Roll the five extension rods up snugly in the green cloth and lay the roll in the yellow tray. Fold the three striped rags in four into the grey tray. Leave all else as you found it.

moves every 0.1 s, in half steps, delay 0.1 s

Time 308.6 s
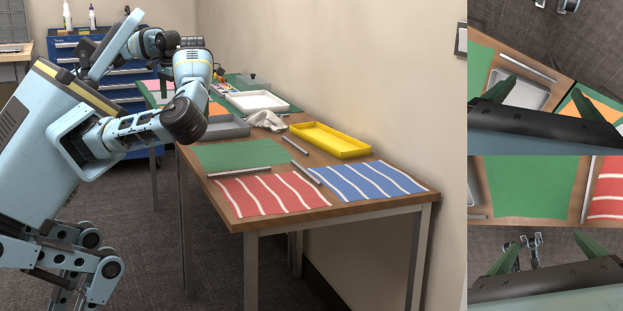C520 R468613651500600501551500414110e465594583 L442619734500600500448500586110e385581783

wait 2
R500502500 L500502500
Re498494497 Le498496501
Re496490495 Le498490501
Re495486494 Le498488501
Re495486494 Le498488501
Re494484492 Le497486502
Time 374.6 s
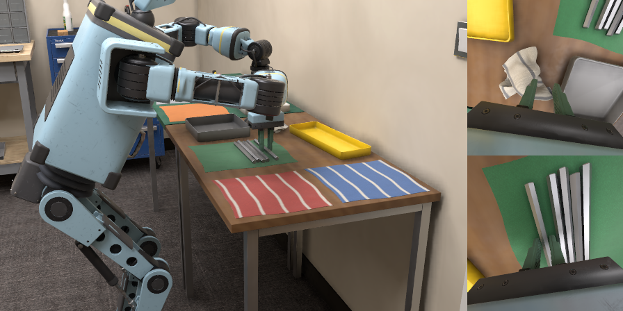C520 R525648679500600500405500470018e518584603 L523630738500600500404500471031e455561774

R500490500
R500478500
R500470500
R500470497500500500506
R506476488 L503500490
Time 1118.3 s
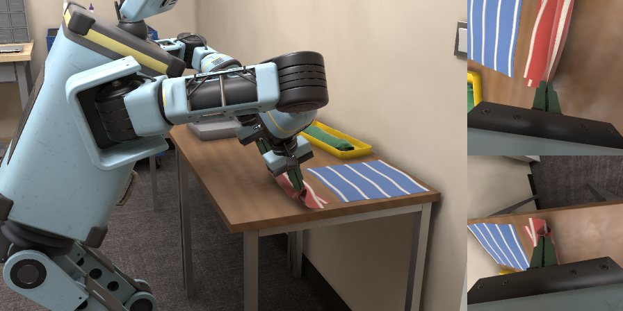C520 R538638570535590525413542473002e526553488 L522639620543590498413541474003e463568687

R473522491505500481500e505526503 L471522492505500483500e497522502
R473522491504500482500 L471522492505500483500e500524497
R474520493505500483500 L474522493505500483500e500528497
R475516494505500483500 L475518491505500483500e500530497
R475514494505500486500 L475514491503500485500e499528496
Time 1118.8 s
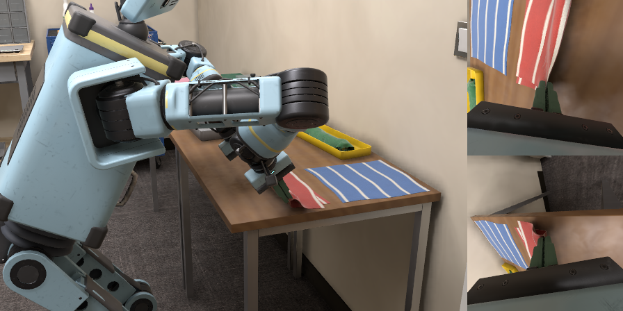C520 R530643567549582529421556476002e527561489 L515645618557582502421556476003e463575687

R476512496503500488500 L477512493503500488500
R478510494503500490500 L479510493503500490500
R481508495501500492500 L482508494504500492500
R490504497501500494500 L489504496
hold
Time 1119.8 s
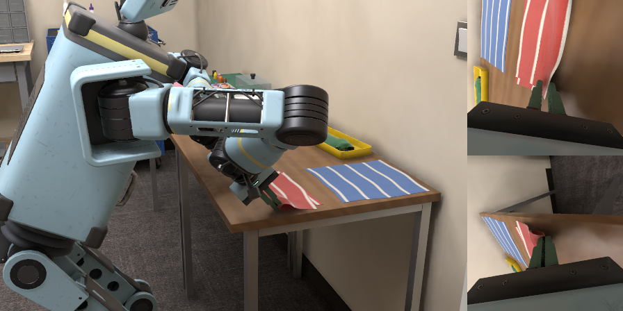C520 R525646566557576532427565478014e528566491 L509647616565576505426564478015e463580686

R503498500 L503496500
R496496498 L496496501
R488496494 L487498500
R483498491 L482498499
R481498489 L479498499
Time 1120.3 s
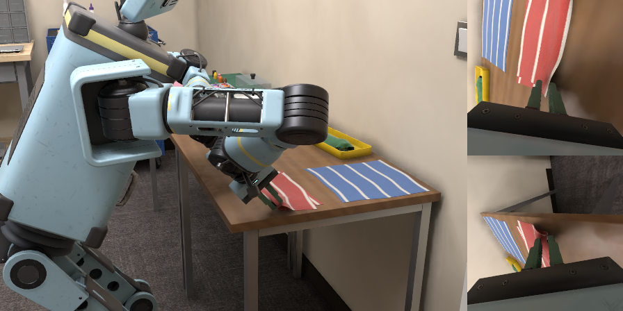C520 R523645565557576532427565478014e528566490 L507646616565576505426564478015e462580686

R481490489 L479492499
R483486491 L480486498
R489490493 L487488500
R496496498 L496496501
hold
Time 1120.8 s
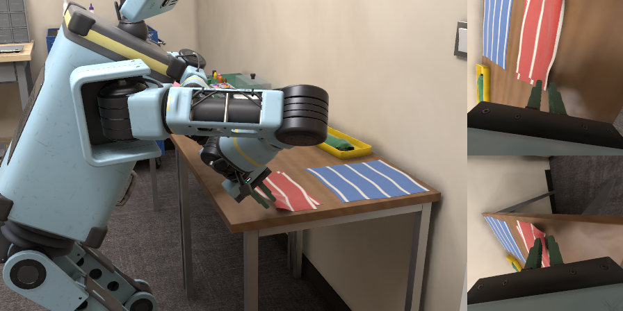C520 R520643563557576531427565478014e527566489 L503644616565576505426564478015e461579687

hold
R503498500500500503500 L502496503498500504500
R503496500499500506500e499486496 L504492505497500510500
R506494501499498508500e497478490 L509486508495500514500e496466508
R508492501499498511497 L510480510495500519503
R511490501500498513500 L513476513493500523500
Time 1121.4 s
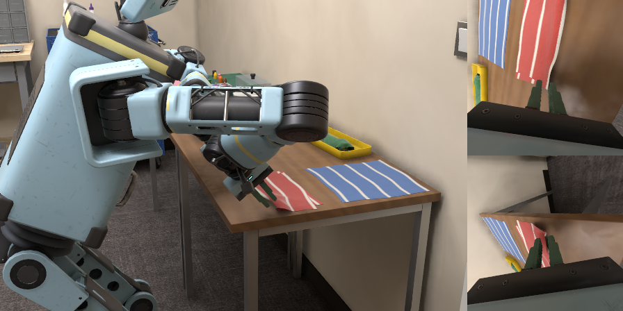C520 R521642563553578531424561477014e527562487 L505642617559581503422558476015e460573689

R512488503500498516497 L511478511493500526500
R512490503498498517500 L513480510493500526500
R512492503498498514500 L513484507494500525503
R512494503498500514500 L513488507496506524500
R515494503500500516500 L514490505498516520500
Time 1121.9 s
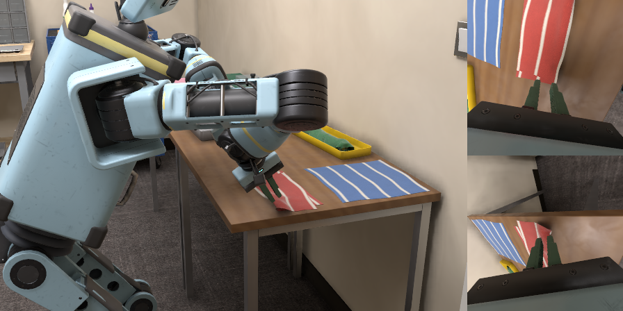C520 R524639564542585531417550475010e525556483 L508637620539592497411537474021e459565690

R515496503500498516500e495476494 L517492505500520516500
R514498505500498516503 L515494503501522514503
R514500505498498517503 L515494503503524513500
R517500505498498517494 L517496502503524513500
R518500504498500514500 L517496502504522515500
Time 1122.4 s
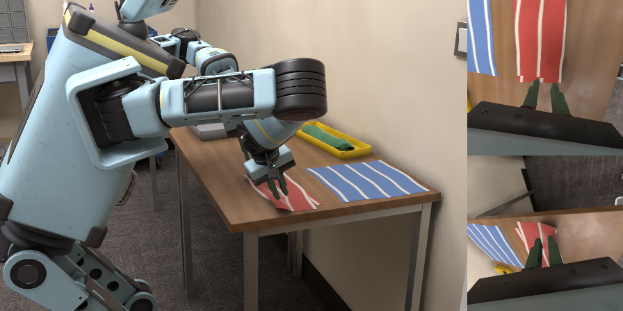C520 R528639565528591530411536473013e524551482 L512635621524597492403523492024e460561689

R517502505498500514500e500504500 L516496500504522515500
R517504505497498515500 L516494500501524514500
R519506505498498517500 L516496500501524514503e518492484
R521506507498500514500 L516496500503524513500
R519506505498500514495 L516498500503522513500
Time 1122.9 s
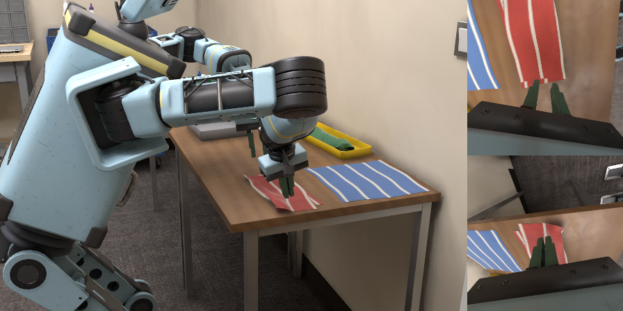C520 R533639567515595529407523472004e525552483 L517634621508599490401510514027e465560684

R521506504498500514500 L517496499503522513500
R522508506500500516500 L516498498502524516500
R521510507497500515500 L516498495502524516500
R521512507497500515500e506514518 L516498495503522513503
R518514506498500514500e505512516 L515498496501520512500
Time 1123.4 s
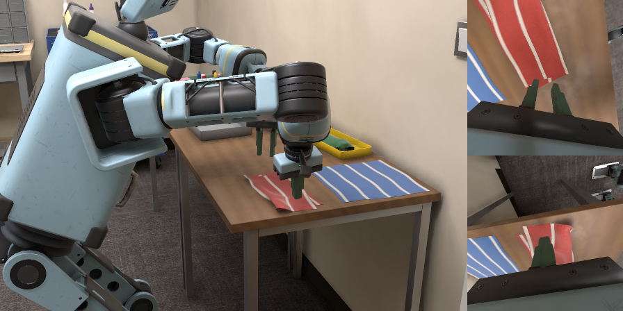C520 R538642568501596526405509471000e526555486 L521633621493599492406496535027e472561677

R517516505499500511500 L515500496501518512500
R512518503499500508500 L512500496502514509500
R507518502498500507500 L506502495502510506500
R504508502 L503498498501506502500
R501502502
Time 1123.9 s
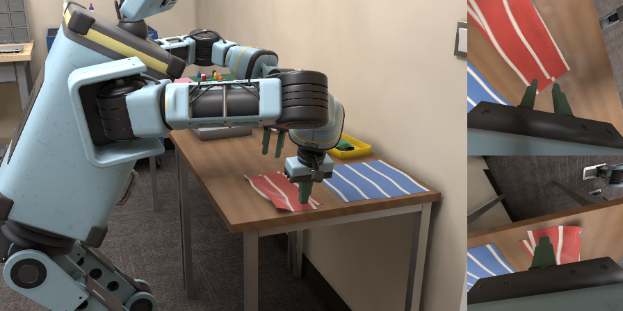C520 R542646569492597525404500471000e527559489 L524633619484599495413488547030e476561672

L501500502500500500500
hold
hold
hold
R502504496
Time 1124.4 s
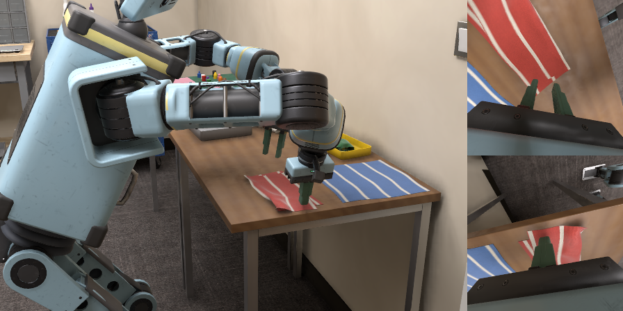C520 R542646569493597525404500471000e527559489 L524632620484598495413488547030e476561672

R503508495
R505510493
R503508495
hold
hold
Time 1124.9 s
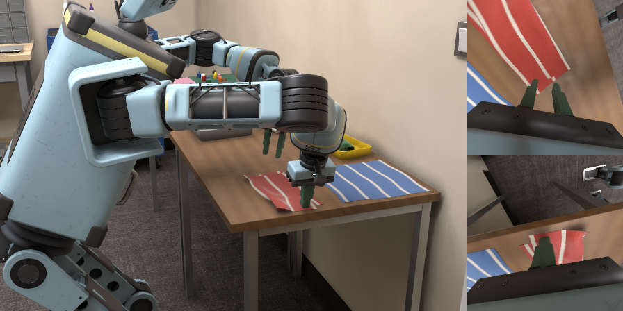C520 R543648568493597525404500471000e527560488 L524632620484598495413488547030e476561672

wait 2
R501502502500498500500
hold
R500502500
R503502500
R507502505
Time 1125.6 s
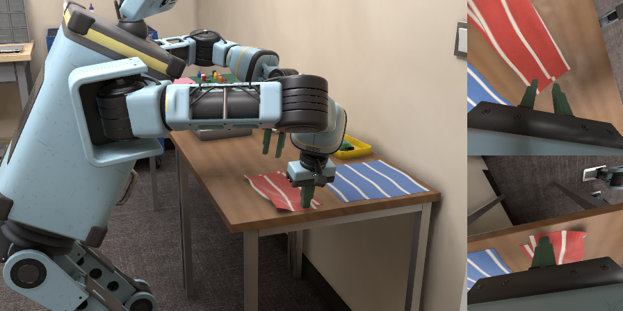C520 R543648568492597525404500471000e527561489 L524632620484599495413488547030e476561672

R511502507
R513502507
R513502507
R513502507
R512502509
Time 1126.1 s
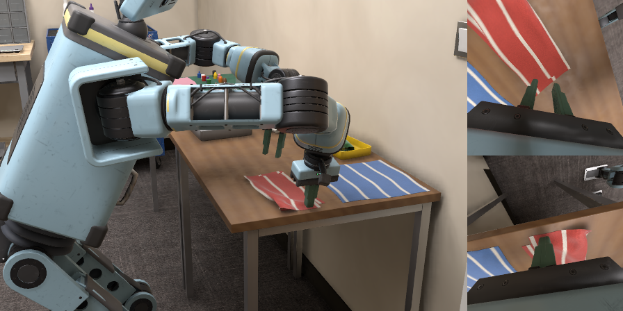C520 R546648570492597525404500471000e527562491 L524632620484599495413488547030e476561672

R511504507
R509502505
R508502504
R507502502
hold
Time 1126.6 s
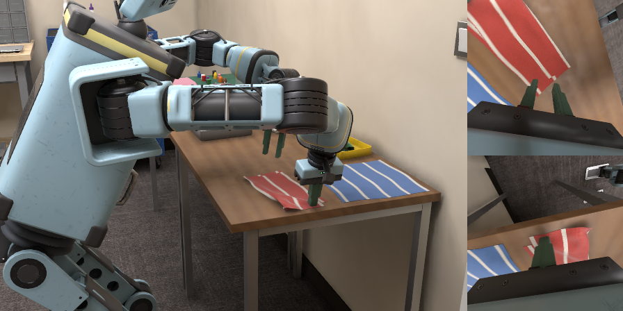C520 R548648571492597525404500471000e528563492 L524632620484599495413488547030e476561672

hold
hold
L508500497497504500500
L514500492494508499497
L521502488490512497500
L526502485488516497497
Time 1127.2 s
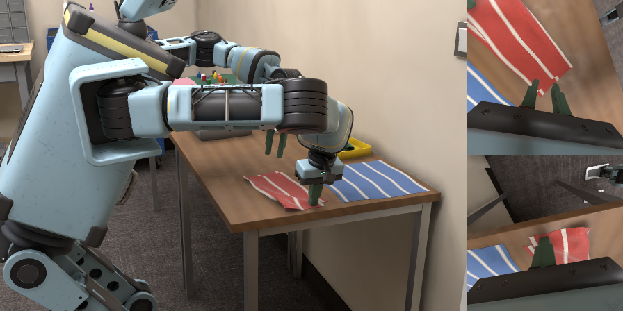C520 R548648571492597525404500471000e528563492 L527633618484598492415491552027e477563671

L532502480483518495500
L534504476482520496497
L536506474482522496500
L535506473482522496497
L531508471481520495500
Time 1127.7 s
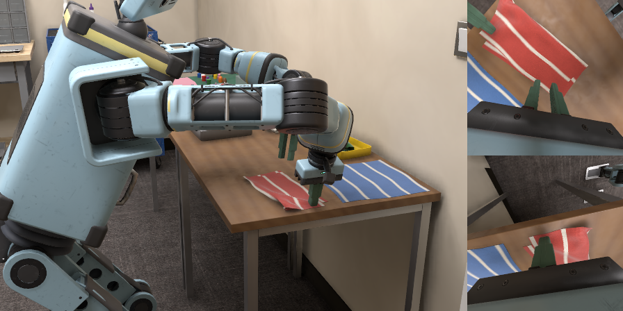C520 R548648571492597525404500471000e528563492 L536634612484596479427503568018e480568665

L531508471482520494497
L529508469483522495500
L527508466482522496497
L524510466482522496500
L521510466482520496500
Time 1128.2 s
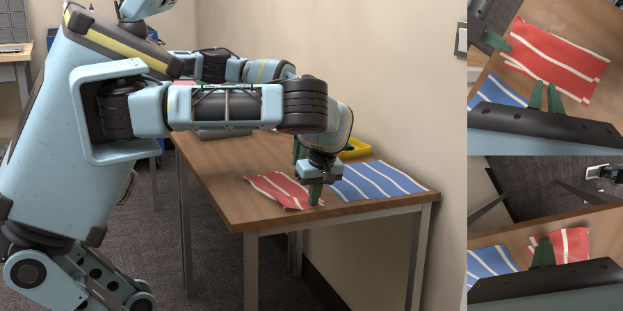C520 R548648572492597525404500471000e528563492 L543636604483592466442518579012e484574657

L520510464482520494500
L520510461481520492496
L521512458483520491500
L519514457483520491500
L520518454481520489500
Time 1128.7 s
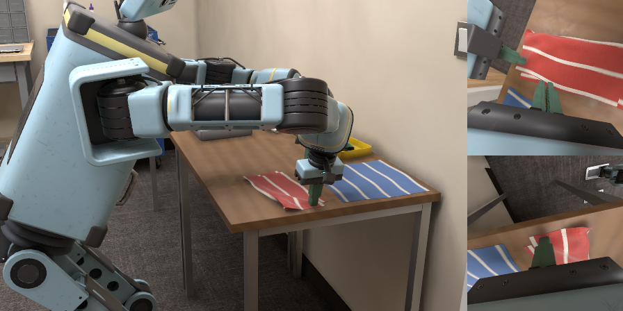C520 R548648571492597525404500471000e528563492 L548639593481587454459536584005e487580646

L518520455481518489495
L515524458484516490500
L513524465487514493500
L509524473492510496500
L507524479498504497500e504510459
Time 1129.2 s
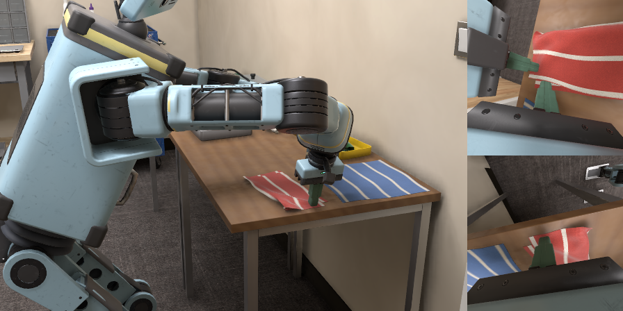C520 R548648571492597525404500471000e528563492 L552645583480582445474549583000e489585630

L503516490
L502506499500500500500
hold
hold
hold
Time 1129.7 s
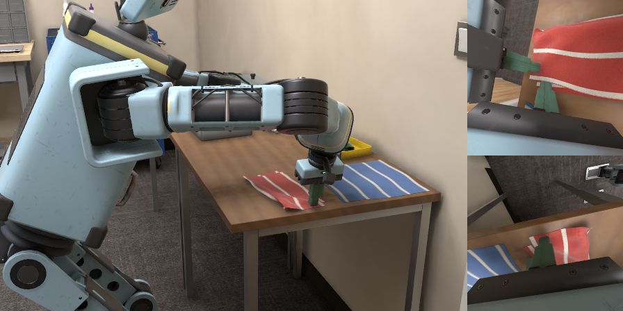C520 R548648571492597525404500471000e528563492 L552647581481582445475550583000e489586627

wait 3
L500502500
L500504500
L499506498
L499506498
hold
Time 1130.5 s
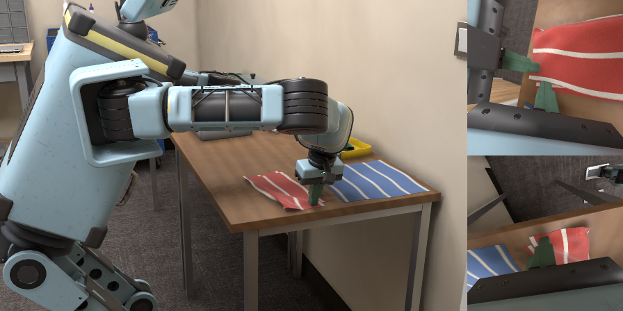C520 R548648572492597525404500471000e528563492 L552648581481582445475550583000e489586627

L500502500
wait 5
L500502500
hold
hold
hold
R502502503 L500504500
R507502505
R508502507 L500502500
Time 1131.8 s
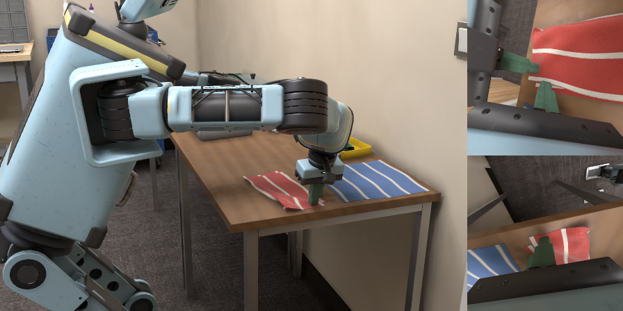C520 R549648572492597525404500471000e528563493 L552648581481581445475550583000e489587627

R509502508
R509502508
R509502508
R511502507
R508502507
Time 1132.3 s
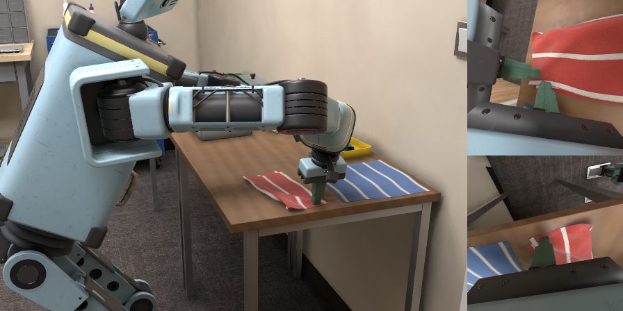C520 R551648574492597525404500471000e528564495 L552648581481582445475550583000e489587627

R505502503
hold
hold
hold
R502488499 L498498501
R502476496 L500492503
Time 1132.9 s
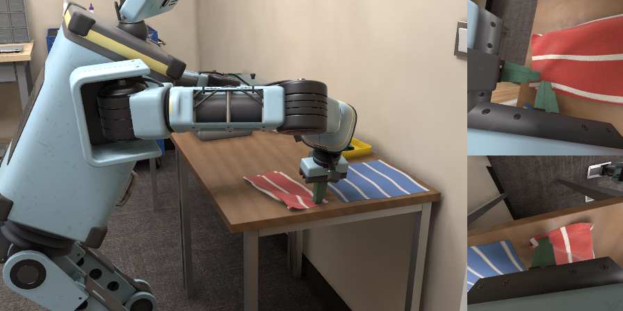C520 R551648574492597525404500471000e528564495 L552648581481581445475550583000e489587628

R500472497499494496500 L500486503
R499478498499486493510 L498482504
R494482499500480490507 L498484507501498502500
R489482499500476490500 L497488510504498502510
R484484500500474490500 L497492510507498502507
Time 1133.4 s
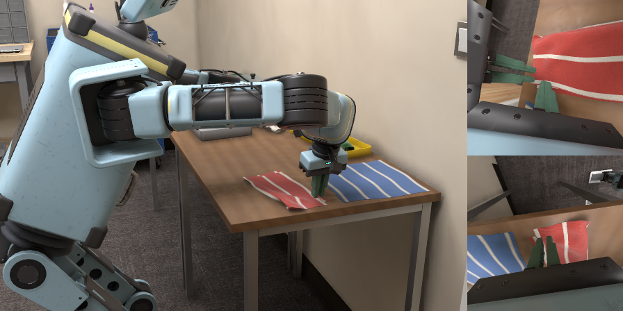C520 R551642574495597524408505460004e528560493 L552644582481582446474549583000e489585632

R482488499500476490505 L496492511507498502508
R479490499499476488500 L495492509507498502500
R477490500499476488500 L494494512508498501503
R476492501500476490500 L494494512510498503500
R476494501500476490503 L494494512508498504500
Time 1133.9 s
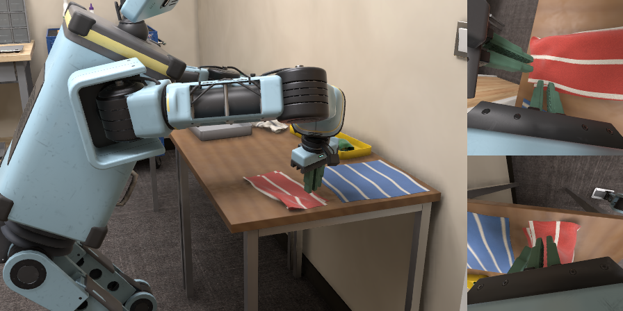C520 R545639573500597522421514440008e527557492 L550643586480585452472542586009e489583636

R477496500500476490500e498482497 L494494512507498502500
R478498502500476490500e498486501 L493496513507498502504
R480500503499474488500 L493496513507498502500
R481498505497476490504 L493498513508498504500
R482500504494476489500 L493498513508498504500
